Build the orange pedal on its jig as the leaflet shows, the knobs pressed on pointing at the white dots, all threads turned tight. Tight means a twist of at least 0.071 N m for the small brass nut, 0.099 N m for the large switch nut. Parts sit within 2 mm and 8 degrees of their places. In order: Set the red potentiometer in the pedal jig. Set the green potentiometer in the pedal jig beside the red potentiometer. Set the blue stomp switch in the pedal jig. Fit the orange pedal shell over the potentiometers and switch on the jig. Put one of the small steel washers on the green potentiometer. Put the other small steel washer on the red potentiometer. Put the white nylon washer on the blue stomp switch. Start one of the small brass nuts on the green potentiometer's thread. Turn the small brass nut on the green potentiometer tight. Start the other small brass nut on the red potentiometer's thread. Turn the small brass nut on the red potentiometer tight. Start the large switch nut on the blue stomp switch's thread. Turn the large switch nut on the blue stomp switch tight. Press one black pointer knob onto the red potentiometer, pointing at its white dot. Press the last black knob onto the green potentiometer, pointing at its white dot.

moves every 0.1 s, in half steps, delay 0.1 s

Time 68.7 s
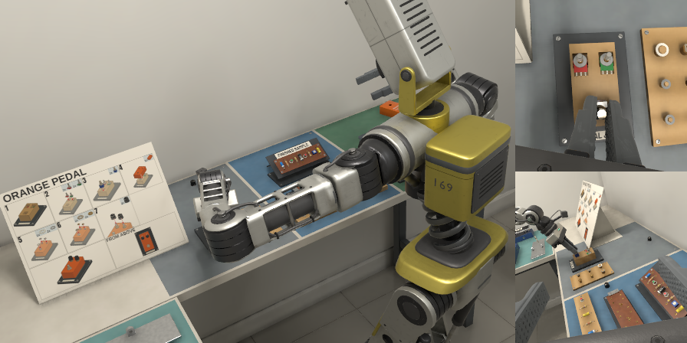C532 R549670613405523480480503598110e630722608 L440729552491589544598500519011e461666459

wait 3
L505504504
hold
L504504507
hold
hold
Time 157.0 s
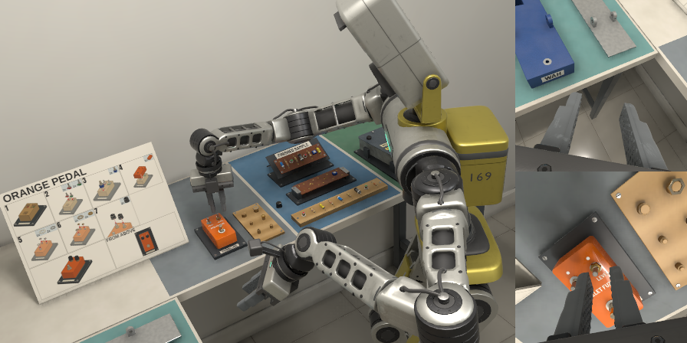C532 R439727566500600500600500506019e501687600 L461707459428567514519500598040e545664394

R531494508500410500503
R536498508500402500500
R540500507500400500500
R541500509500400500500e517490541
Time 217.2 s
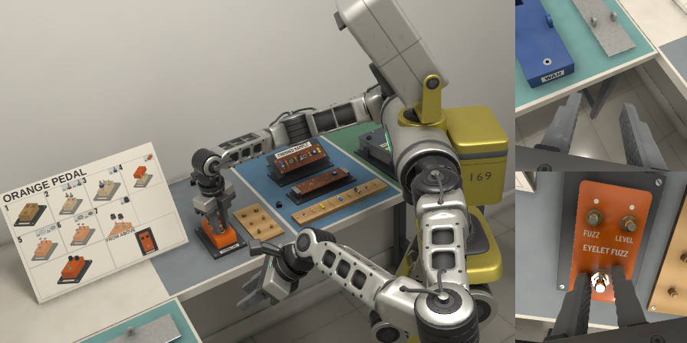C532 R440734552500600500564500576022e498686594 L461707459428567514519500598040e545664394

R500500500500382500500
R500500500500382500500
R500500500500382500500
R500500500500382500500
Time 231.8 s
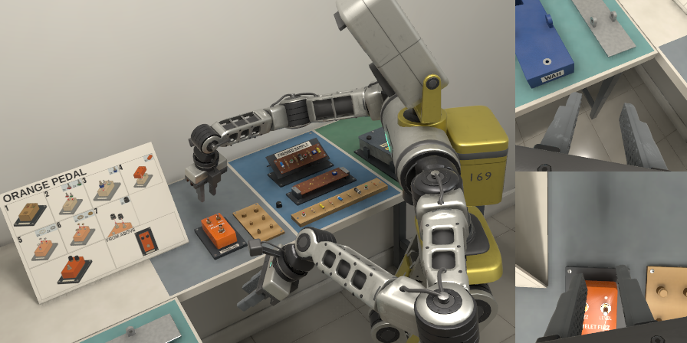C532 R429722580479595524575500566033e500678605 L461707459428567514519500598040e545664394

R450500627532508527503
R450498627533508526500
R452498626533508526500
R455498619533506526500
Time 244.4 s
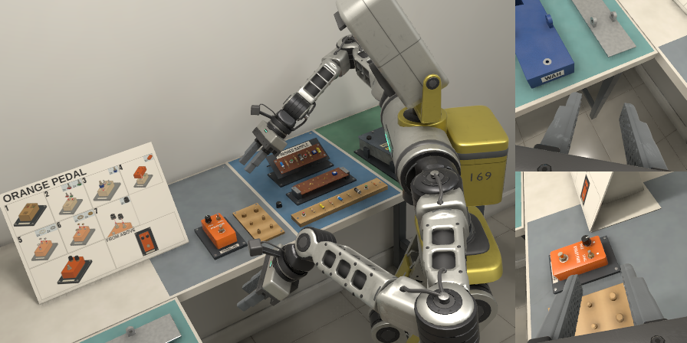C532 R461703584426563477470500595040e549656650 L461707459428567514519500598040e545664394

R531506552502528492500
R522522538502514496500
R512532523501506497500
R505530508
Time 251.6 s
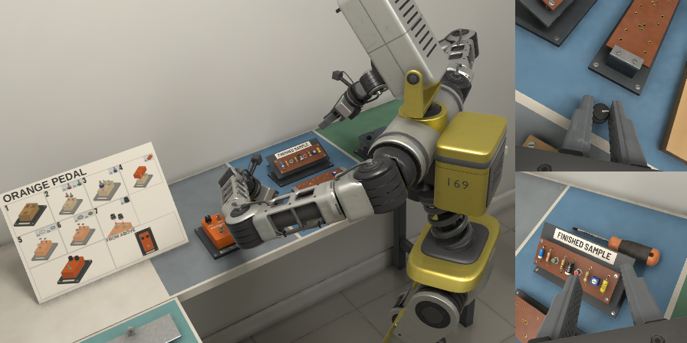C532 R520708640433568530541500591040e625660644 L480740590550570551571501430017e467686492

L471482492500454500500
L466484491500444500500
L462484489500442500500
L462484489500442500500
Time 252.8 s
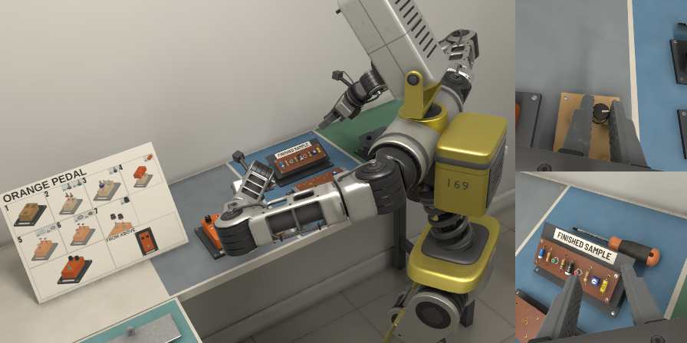C532 R520708640433568530541500591040e626661644 L459728582476571566594500534017e463677475

L461484480502438499500e501508531
L462484477500438500500e499500539
L463482476500438500500e500500540
L465482475500440500500e502502544
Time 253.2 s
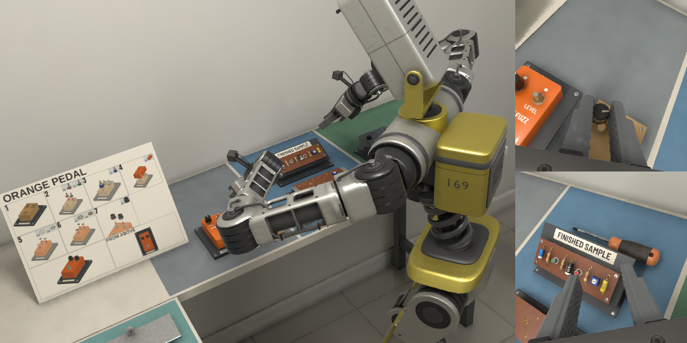C532 R520708640433568530541500591040e626661644 L449724577445570545564500577017e464679481

L467484474500440500500e504502547
L467484474500440500500e505500549
L469484474497444499500e503486546
L475486476497448499500e501470542
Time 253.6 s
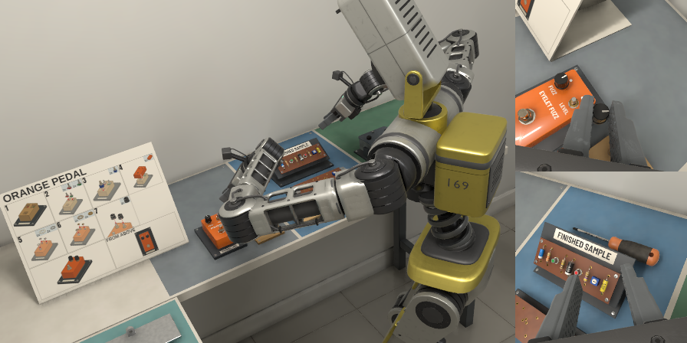C532 R520708640433568530541500591040e625661644 L441720571431570517523499597017e464680491

L481488481500454500500e502464544
L489492486500460500500e504470540
L490500488500468500500e505482530
L488510489500480500500e502490515
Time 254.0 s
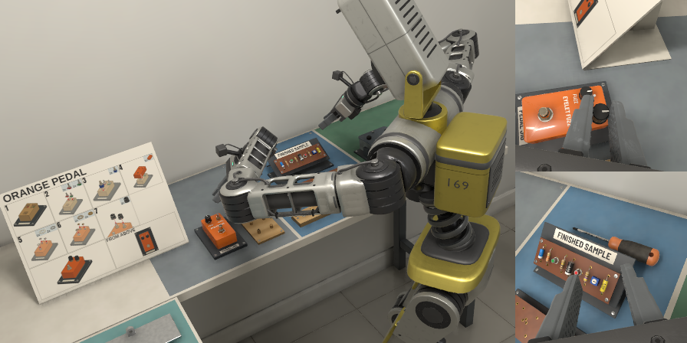C532 R520708640433568530541500591040e625661644 L437717567430571491488500599017e465673500

L487518491500490500500e500494504
L493522497e500496504
L500518500e500496504
Le500498500
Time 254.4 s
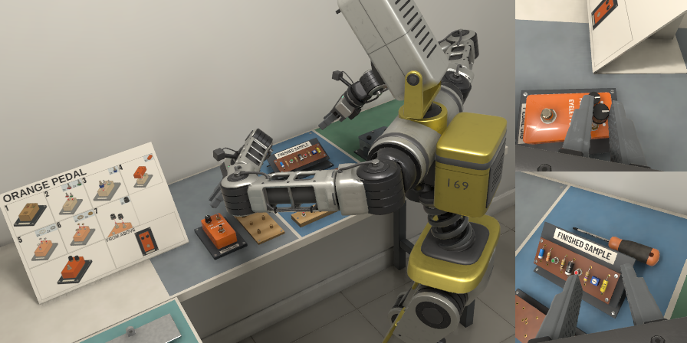C532 R520708640433568530541500591040e625661644 L435721565431571484478500597017e465672503

hold
hold
hold
L501502502
L503508501500498500500
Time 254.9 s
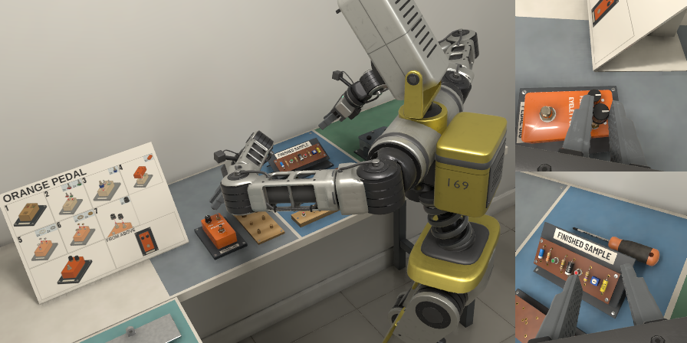C532 R520708640433568530541500591040e626661644 L435722565431571484478500598017e465671503

L503510501
L501510502
L499510503
L500512500
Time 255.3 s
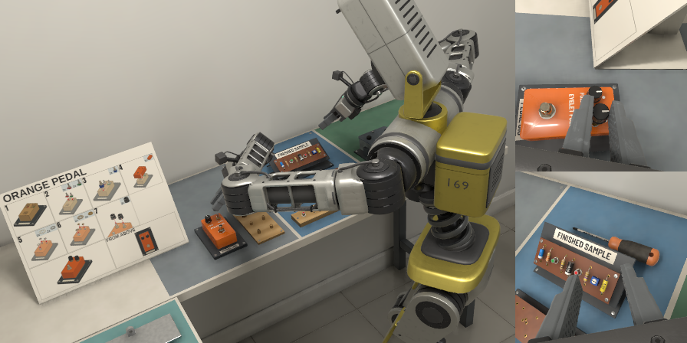C532 R520708640433568530541500591040e626661644 L435723565431571484477500597017e466672503

L500512500
L500512500
L500512500
L500512500
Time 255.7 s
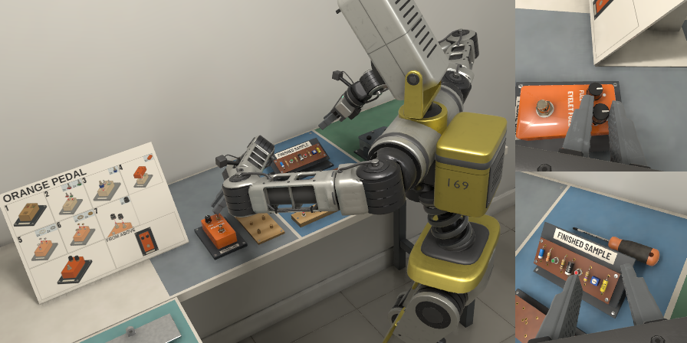C532 R520708640433568530541500591040e625661644 L435726565431570484477500597017e466674504

L500510500
L500510500
L500510500
L500512500
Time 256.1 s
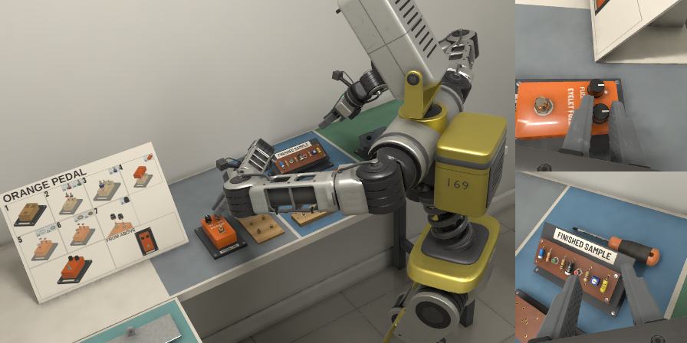C532 R520708640433568530541500591040e625661644 L435728565431571484477500597017e466675504

L500508500
L500504500
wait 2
L500506500
L500512500
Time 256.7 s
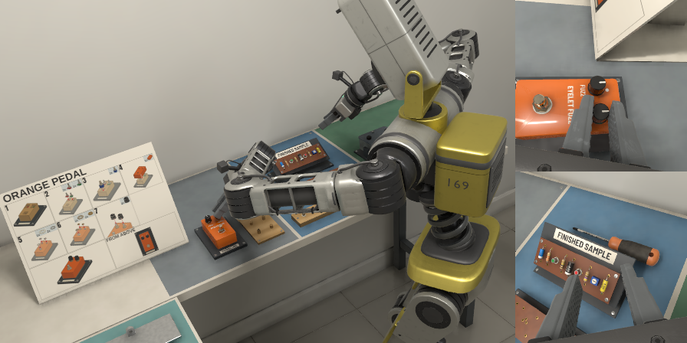C532 R520708640433568530541500591040e625661644 L435730565431570484477500597017e467676504

L500516500
L500522500
L500528500
L500532500
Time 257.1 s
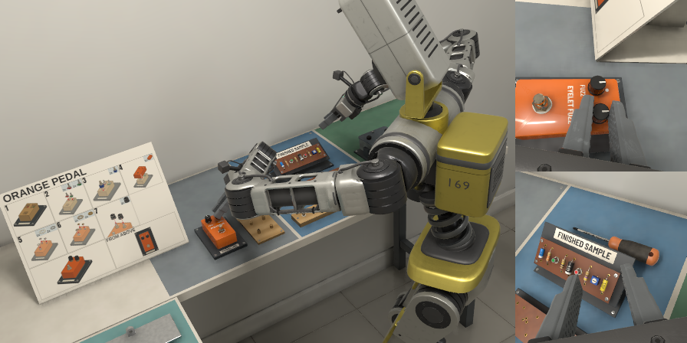C532 R520708640433568530541500591040e625661644 L435730565430569484477499597017e467676504

L500534500
L500536500
hold
L500536500
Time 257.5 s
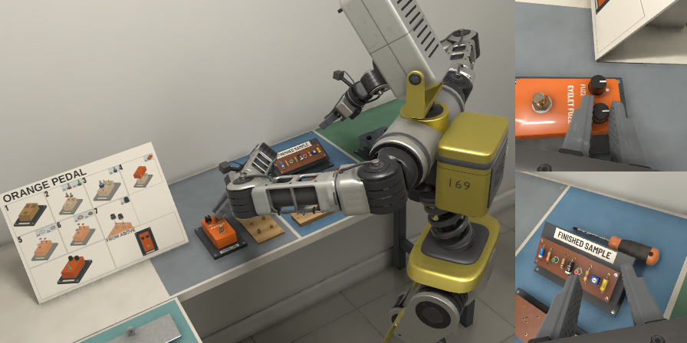C532 R521708640433568530541500591040e625661644 L435730565429568483476499597017e467677505

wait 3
L500526500
L500516500
L500510500
L500506500
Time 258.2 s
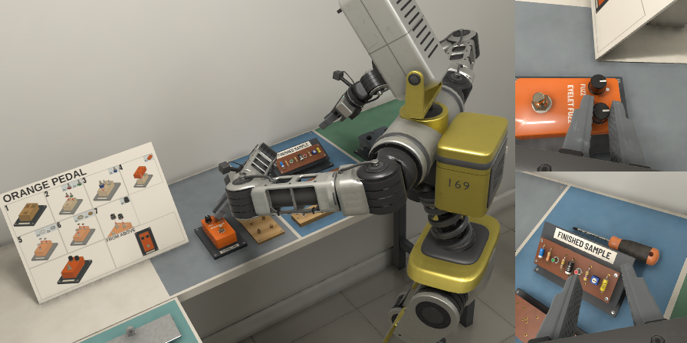C532 R520708640433568530541500591040e625661644 L435731565429569483477500597017e467677505

L500504500
L500502500
hold
hold
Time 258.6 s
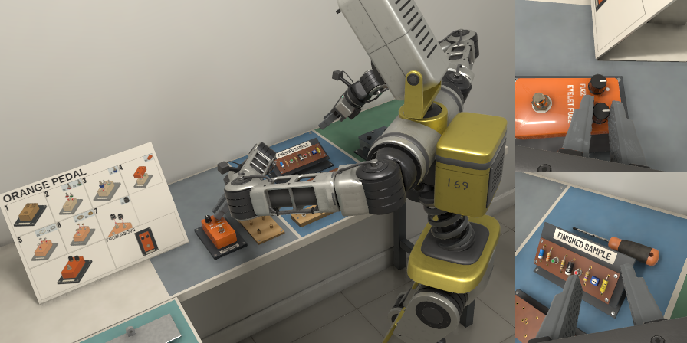C532 R520708640433568530541500591040e626661644 L435731565430570484477500597017e467676504

L500502500499500498510
L500502500499500498507
hold
hold
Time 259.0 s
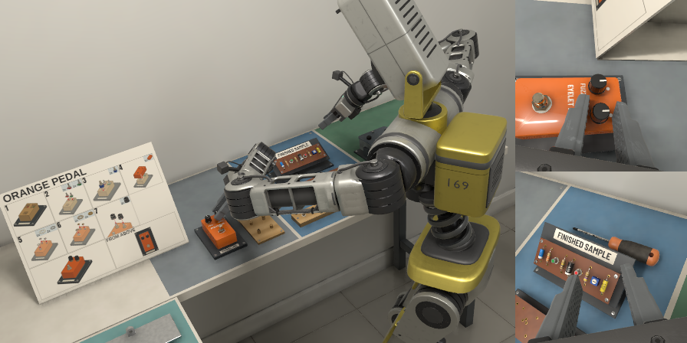C532 R520708640433568530541500591040e626661644 L435731565431570483477500597024e467676504

hold
hold
L500480500
L501458494
L504448483501508502500
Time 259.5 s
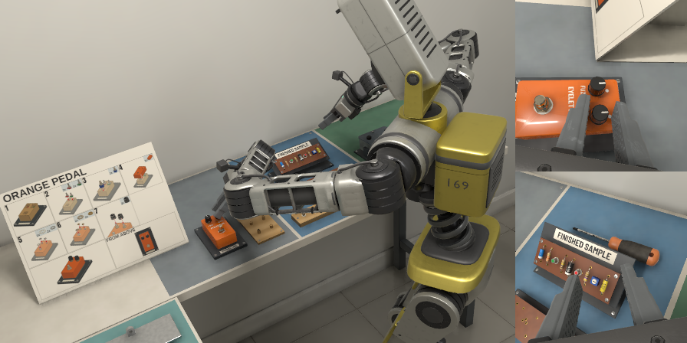C532 R520708640433568530541500591040e626661644 L435728565431571483477500597024e466676504

L506452468501518502505
L508460445501536502500
L512468426499550503505
L516472414499556503500
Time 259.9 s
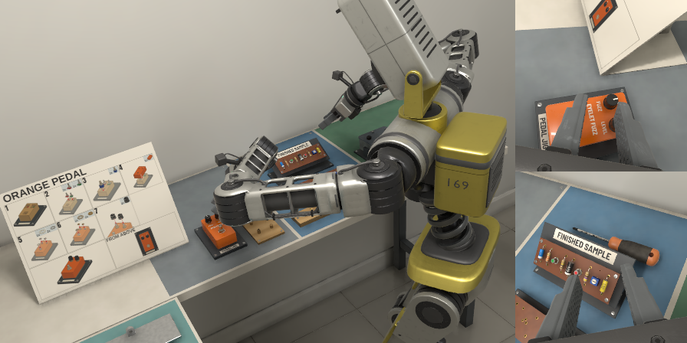C532 R520708640433568530541500591040e626661644 L437718556428570498497499600033e463670491

L519474412499558503503
L521474418501554502500
L521476425500548500500
L517478434501542502500
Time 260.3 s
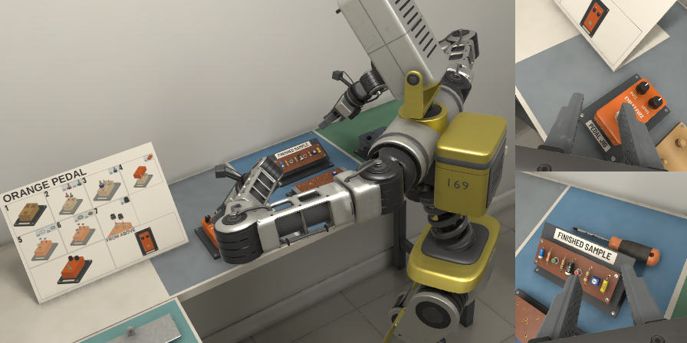C532 R520708640433568530541500591040e626661643 L441712538432568528538500593036e466665456

L516484443501536502504
L513486456501530502500
L510488467501524502500
L505492475500516500500
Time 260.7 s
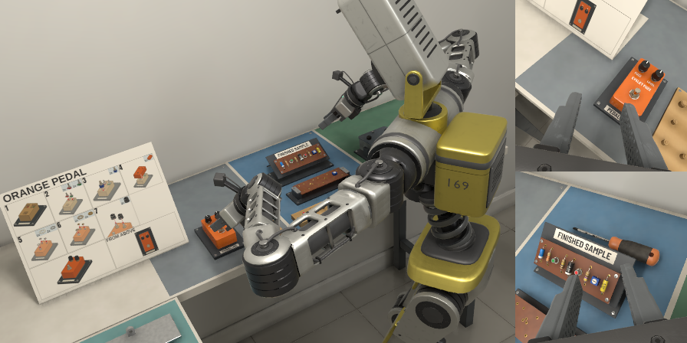C532 R520708640433568530541500591040e626661643 L445708526441567545560500580040e481663432

L504496483500508500500
L502498492
hold
hold
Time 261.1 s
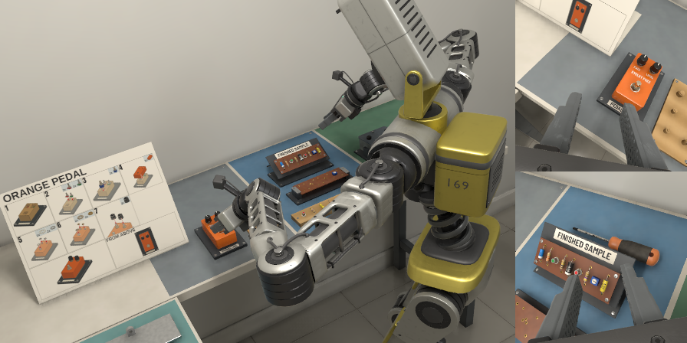C532 R520708640433568530541500591040e626661644 L445707523443567549565500576040e487663426

hold
hold
hold
hold
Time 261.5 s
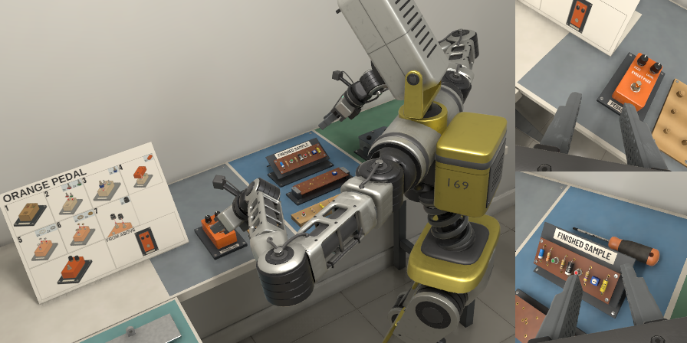C532 R520708640433568530541500591040e626661644 L445707523443567548565500576040e487663426

hold
hold
hold
hold
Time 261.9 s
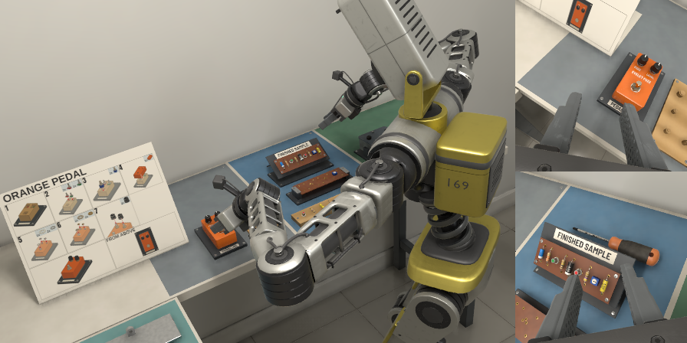C532 R520708640433568530541500591040e625661644 L445707523443567548565500576040e487663426

done
